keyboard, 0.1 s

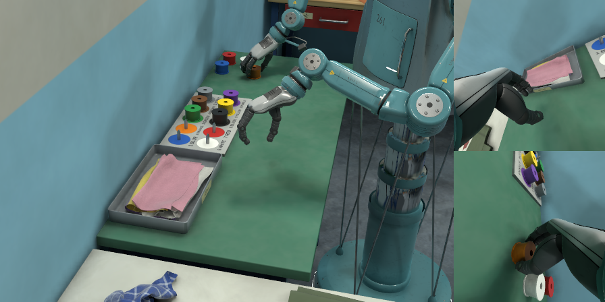R 114 893 2140, -23 91 34, -82 0 -57, 42, tips 15 16 125, 21 74 125, 4 73 126. L 92 770 1426, -12 99 -5, 93 13 33, 50, tips 15 -15 124, 21 -79 125, 4 -79 125. Base. Camera 917, 1 49 87, 100 -2 0

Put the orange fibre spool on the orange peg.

R> x15
